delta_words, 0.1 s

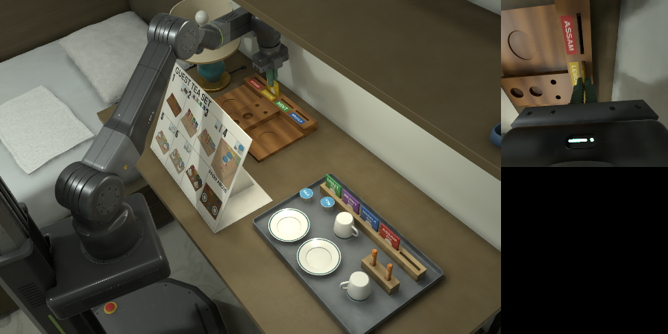R -28 1044 1377, 0 100 -1, 82 0 57, 3. Base. Camera 1126, -7 72 69, 100 10 0

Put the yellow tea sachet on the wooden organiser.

R down 5 close 3 B500500500
